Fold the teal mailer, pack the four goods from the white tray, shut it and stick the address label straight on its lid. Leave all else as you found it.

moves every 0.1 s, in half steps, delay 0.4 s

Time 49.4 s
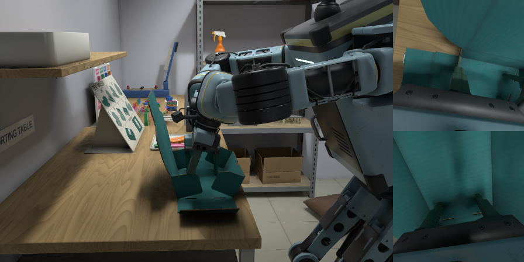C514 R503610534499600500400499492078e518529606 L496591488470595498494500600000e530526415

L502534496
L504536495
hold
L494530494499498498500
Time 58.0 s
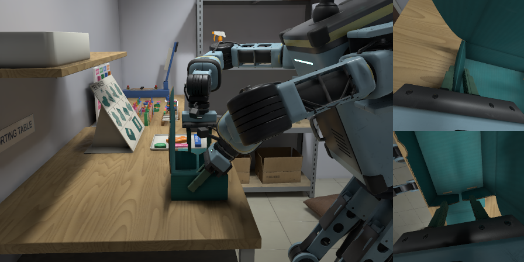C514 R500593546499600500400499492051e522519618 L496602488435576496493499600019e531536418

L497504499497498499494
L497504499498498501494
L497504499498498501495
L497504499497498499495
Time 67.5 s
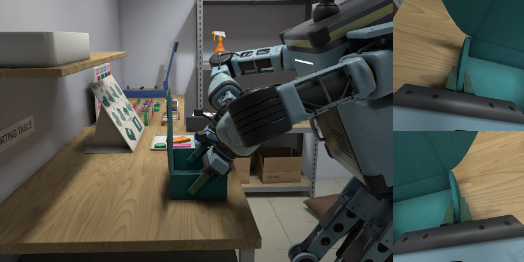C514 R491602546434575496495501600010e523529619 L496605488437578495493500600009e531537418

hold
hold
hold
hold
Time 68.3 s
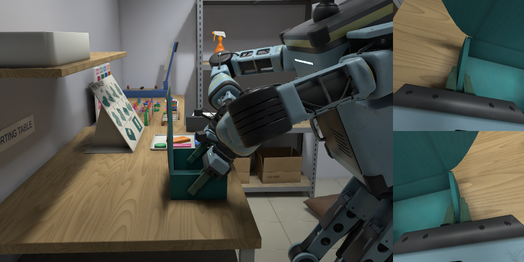C514 R491602546434575497495500600008e523529619 L496605488437578495493500600009e531537418

R498518501500502500507
R498524501
R497528499501502497500
R499528498500502496507
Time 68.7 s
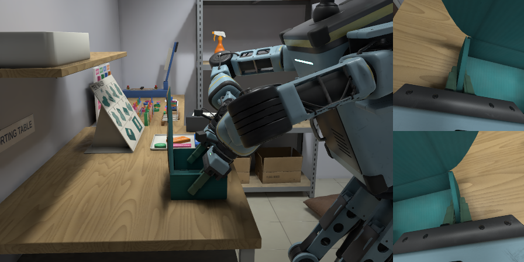C514 R491602546434575496495500600009e523529619 L496605488437578495493500600009e531537418

R499530498
R499532498
R497534499
R497534499
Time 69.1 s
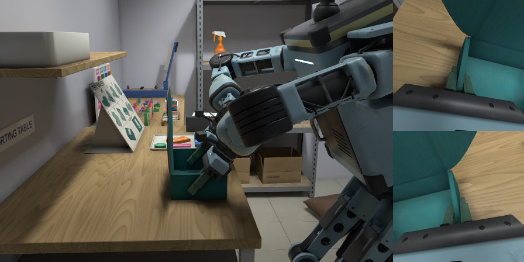C514 R491603546433574497496500600010e523530618 L496605488437578495493500600009e531537418

R497536499
R497536499501500502507
R497538499
R497538499
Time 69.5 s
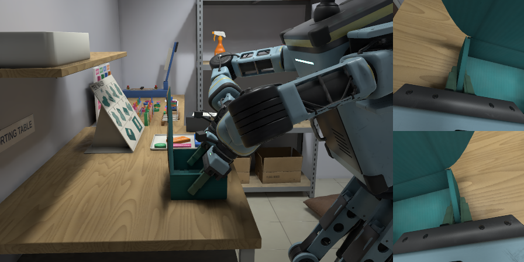C514 R492604546435576497496501600010e523530619 L496605488437578495492500600009e531537418

R495538499
R495540499
hold
hold
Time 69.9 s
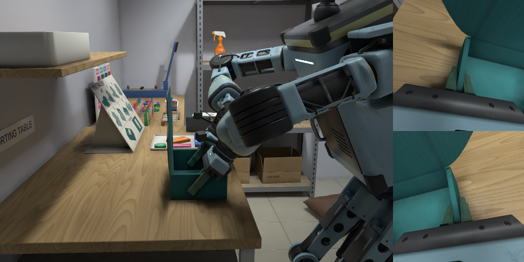C514 R492605546436577497496500600010e523531618 L496605488437578495492500600009e531537418

hold
hold
R494532501507500508511e495516480 L497520495491504505512
R494526506516500507500 L498524492482506506500
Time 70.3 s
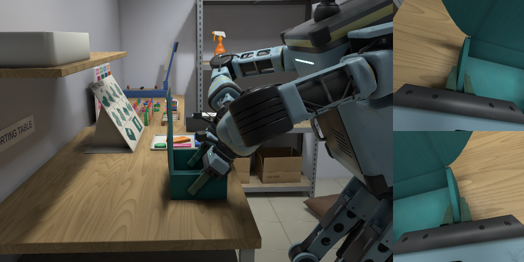C514 R492605546436577497496500600010e523531618 L496605488437578495492500600009e531537418

R494524506521502508500 L498526489480506505500
R493524504520502509500 L498526489481502504500
R494524501 L498524489487500505500
hold
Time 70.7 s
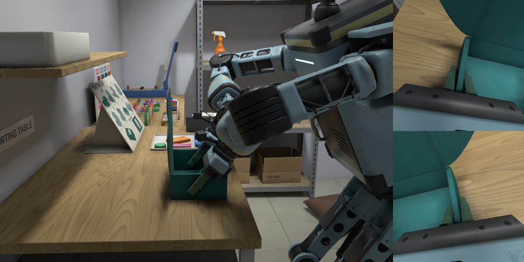C514 R492605546436577499495497600019e523530618 L496605488437577494494503600021e530536419

R495524499504502507500 L497524495
hold
hold
R495506496492502507503 L498506497506498506503
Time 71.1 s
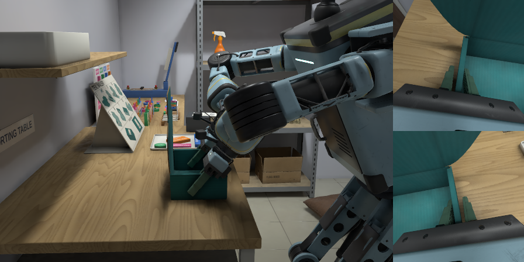C514 R492605547436577506495488599021e521529614 L496605487437577488496513599021e529536422

R497488495484500505515 L497490499515496505514
R498474497484500500500e510484524 L498474501516496504500
R502462496488500491500 L501462502513498495500
R511450498495500475500 L510450501509498476500
R517438501502500460500 L519438500505498457500
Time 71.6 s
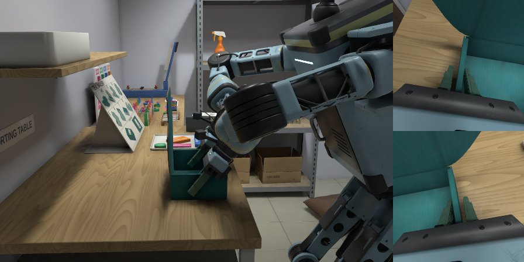C514 R492604547436577502494492600031e521529615 L496604487438578490495509600031e529535421

R525432504504500449500e506452515 L525432499503500447500
R530436512503498447500e511468519 L528434493507500445500
R530460550504490463500e531478552 L518432468514492457500
R524484591504480484500e557488587 L504430440519484473500
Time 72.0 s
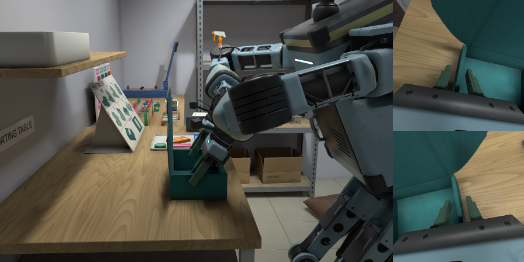C514 R493594546447585497494500600036e523523621 L498595488448585496493501600035e531530416

R517500606505460492500e572494594 L497432425519480482500
R509504609508440493500e580498587 L495436421519480484500
R500506605509434495500e579500574 L488438426519480484500
R496512603510434494500e571502560 L481440432518482483500
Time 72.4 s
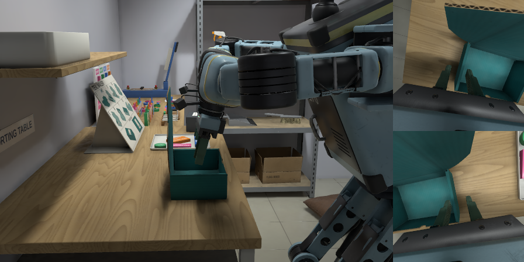C514 R499583554476597498489499599036e527514627 L502579483480598502489496599035e533519411

R493514602510432494500e563506547 L473436439518482483500
R493512602509432492500e558506540 L467430445516482484500
R492510605510432494500e554502533 L473444463512486488500
R491512606510432494500 L488478484506492494500
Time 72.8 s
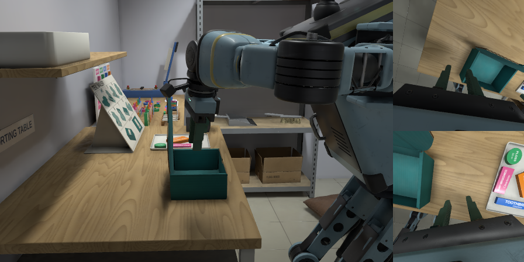C514 R501584578482598494448496585036e544513647 L500564466491599514473484595035e546514396

R492514607510430494500 L498498497
R493518609512428493500
R493532602510436494500 L500502500
R493554586507458496500
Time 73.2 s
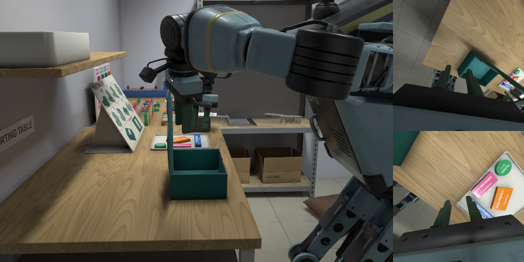C514 R499586601491599494412495548036e558514656 L494551456499597524460477589035e550511392

R496556563503478498500
R499534533502490499500
R499512510
hold
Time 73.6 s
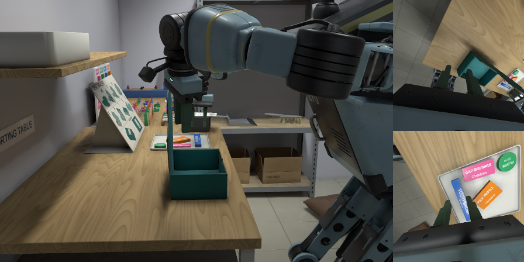C514 R498592624499600498400499502036e565516659 L494551456499597524460478589035e550510392

hold
hold
hold
R493524504501498502500
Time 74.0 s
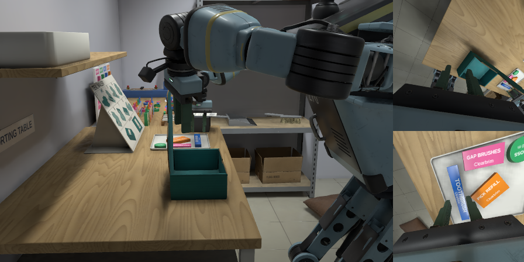C514 R498598631500600499400500495036e566519660 L494551456499597524460478589035e550510392

R489546509e482504492
R493546509
R497532502
R500522500
R503520501501500497497
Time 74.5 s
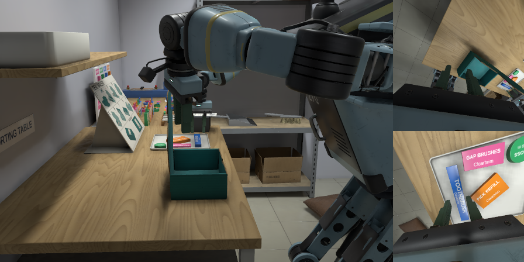C514 R497600631499600500400499494036e565519659 L494551456499597524460478589035e550510392

hold
R507520500500500496497
hold
R510520501499500494497
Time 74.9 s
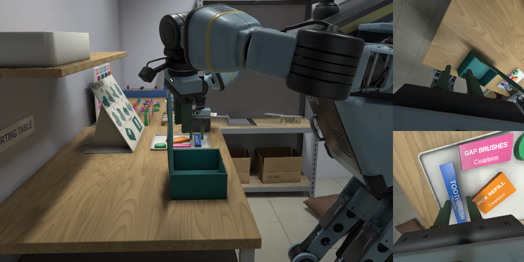C514 R496607632498600500400498494036e562520658 L494551456499597524460478589035e550511392

hold
R510520501499500494497
hold
R507518500499500494497
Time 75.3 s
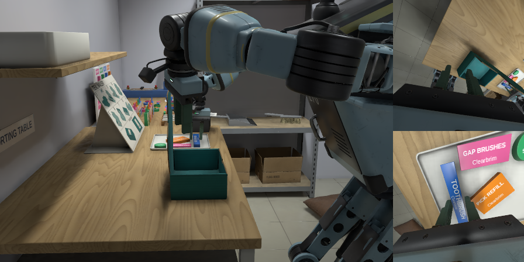C514 R495607632497600501400497494030e562520658 L494552456499597524460478589035e550511392

hold
hold
R507508500
R507494500
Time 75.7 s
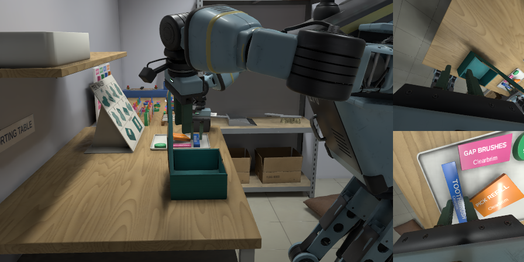C514 R495607632497600500400497494026e563520658 L494551456499597524460478589035e550511392

R503466501500500496500
R500442500
R502458499
R502486499
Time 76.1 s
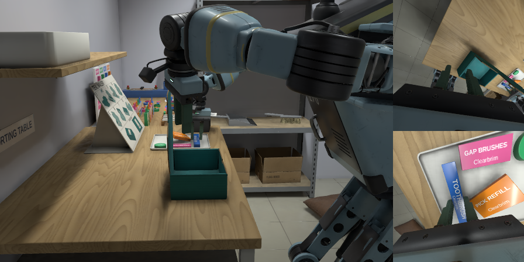C514 R496607632498600500400498494025e563520658 L494552456499597524460478589035e550511392

hold
hold
R503468454
R508438407e478478490
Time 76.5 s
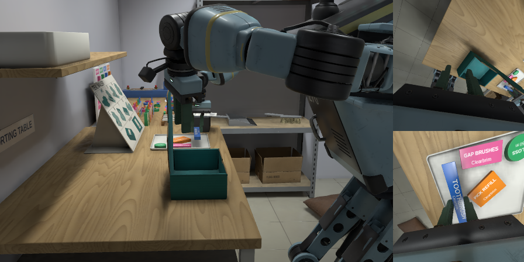C514 R496598632499600500400499494025e565518659 L494551456499597524460478589035e550511392

R513438385
R517456380
R522478377
R526492375499500498500e437486461
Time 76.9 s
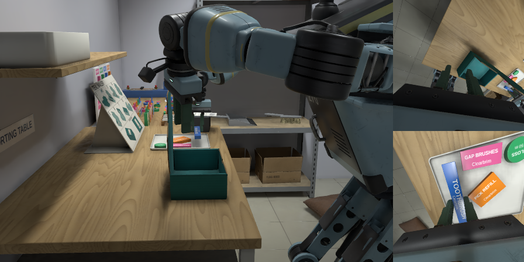C514 R496596628499600500400499494025e564518659 L494551456499597524460478589035e550511392

R528498374e432486452
R525496374e426490442
R525498374499500498500e422494432
R523500375e422496420 Le500500500
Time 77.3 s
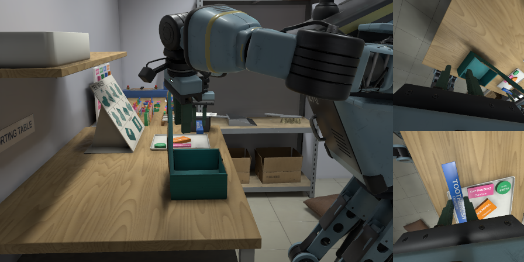C514 R500585602499600500400499494025e555514654 L494551456499597524460478589035e550511392

R516496374e425494405
R512498372e430496397
R512502372e436504389
R509500371e446506386
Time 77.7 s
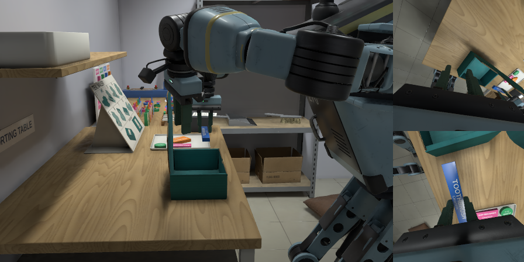C514 R505585574500600500400500494025e538512641 L494552456499597524459478589035e550511392

R509506374e457506384
R508520381
R508560416
R507596456
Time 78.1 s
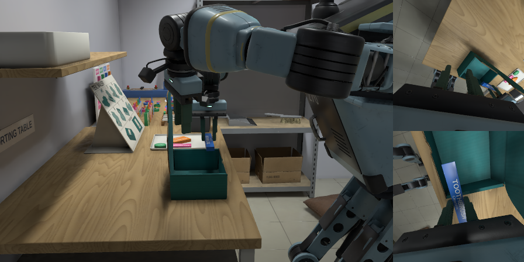C514 R508585545500600500400500494025e523511619 L494552456499597524460478589035e550510392

R501594486500500500500
R495572499e501538486
R496546500e500520493
R498528501
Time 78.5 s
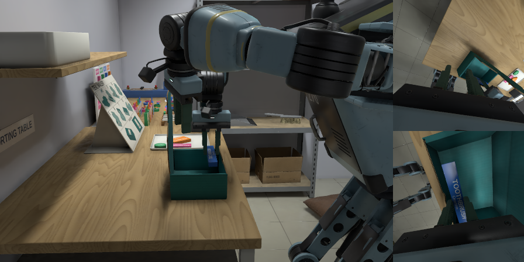C514 R510591520499600500400499494025e515516595 L494552456499597524460478589035e550510392

R501518502
R499518503
hold
hold
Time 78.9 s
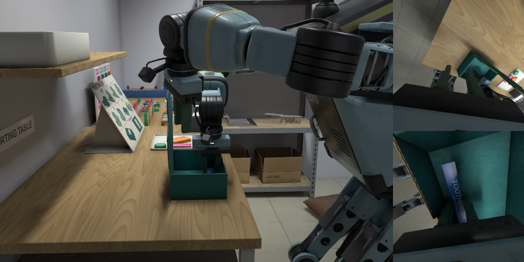C514 R510607518500600500400500494025e515525591 L494551456499597524460478589035e550510392

R499510503500500500507
hold
hold
hold
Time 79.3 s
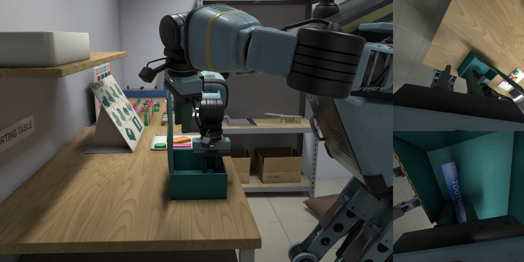C514 R510608518499600500400499494025e515526591 L494551456499597524460478589035e550510392

R500494500
R500478500
R500456500
R499424503
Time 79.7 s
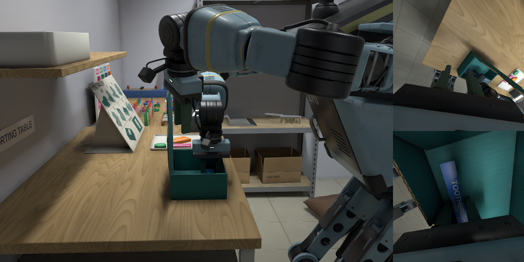C514 R510610518499600500400499494032e515527591 L494552456499597524460478589035e550510392

R498398508e501438521
R490404538e507438543
R482430571e515456572
R474464597e524480591
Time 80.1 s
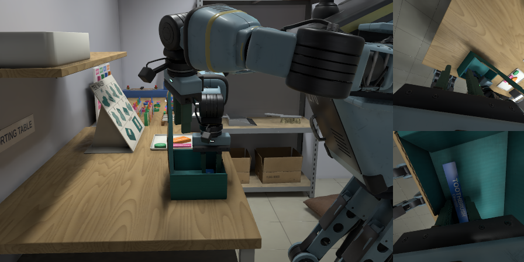C514 R510603518499600500400499494032e515524592 L494551456499597524460478589035e550510392

R470486611500504500500e532490597
R471498615500526500500e539496598
R470498613500554500517e544496590
R466500611501570497500
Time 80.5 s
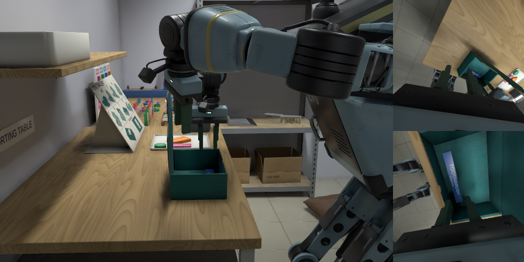C514 R507584529499600500400499494032e516512602 L494552456499597524460478589035e550510392

R463504610501576497500
R459510611500578500500
R453512609500576500500e544506555
R452514608502576499500e536506541
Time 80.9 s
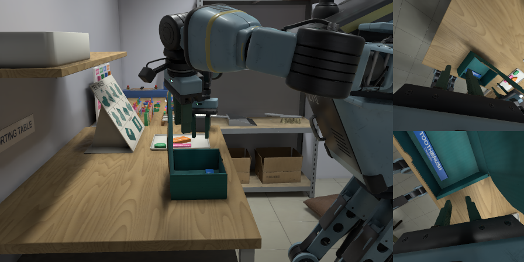C514 R500583555499600500402499522040e525510624 L494551456499597524460478589035e550510392

R449514607502578499500e531506533
R451520606500578500500
R454526602500574500500
R466546592500560500500
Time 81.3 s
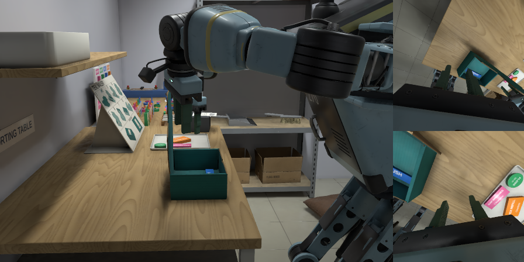C514 R491585579500600500431500573049e536512639 L494552456499597524460478589035e550510392

R479560575500544500500
R490546546501524502500
R496518516501508502500
R498502501
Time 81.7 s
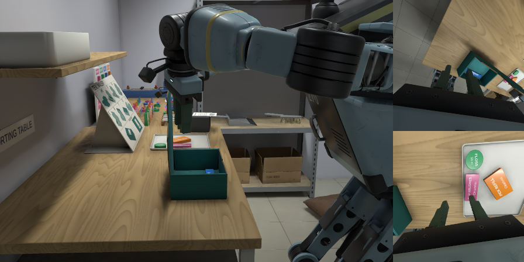C514 R481590602500600500482500598049e542515645 L494551456499597524460478589035e550510392

R499500498
hold
hold
R502526499e495502496
